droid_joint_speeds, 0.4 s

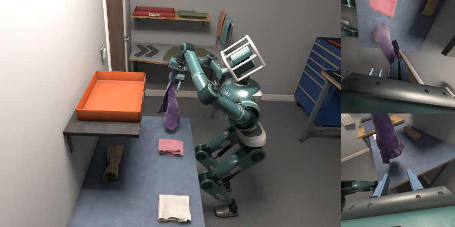R joints 109 81 -105 117 -39 48 -56, 423 -199 194, 24 84 -49, 96 -28 0, 48. L joints 126 19 -79 82 -74 100 -20, 454 28 385, 35 -13 -93, 94 4 34, 3. Torso joints 254. Base. Camera 528 1342 1028, -5 -83 -56, -100 2 6

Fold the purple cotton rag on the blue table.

[0.00, 0.00, 0.00, 0.00, 0.00, 0.00, 0.00, 0.56, 0.00, 0.00, 0.00, 0.00, 0.00, 0.00, 0.00, 0.95, 0.000, 0.000, 0.000, 0.000]
